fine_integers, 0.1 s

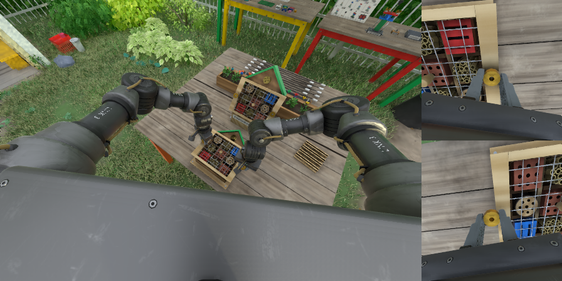R 365 -131 139, 0 0 -100, 41 91 0, 27. L 506 97 118, -1 0 -100, 73 68 0, 29. Base. Camera 115 9 847, 48 6 -88, 12 -99 0
36481,-13069,13895,-6507,-30709,9,2708,50625,9665,11761,-12548,-28722,1,2898,0,0,0

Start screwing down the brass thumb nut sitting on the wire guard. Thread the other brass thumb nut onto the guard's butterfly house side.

38160,-11658,13704,-5287,-31010,-17,1711,50642,9565,11649,-12546,-28743,13,1658,-7,-2,5
